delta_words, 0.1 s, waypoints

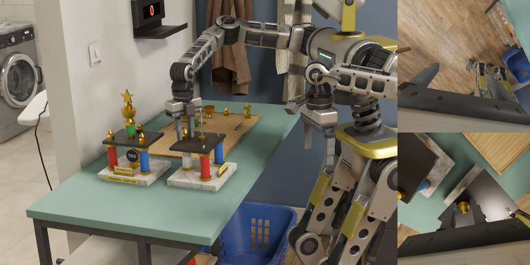R -77 648 1794, 0 100 0, 84 0 54, 32. L 274 564 1386, 0 100 0, -26 0 96, 110. Base. Camera 793, -2 34 94, 100 5 0

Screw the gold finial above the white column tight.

R right 0 ccw 39 L down 1 near 1 B500500500
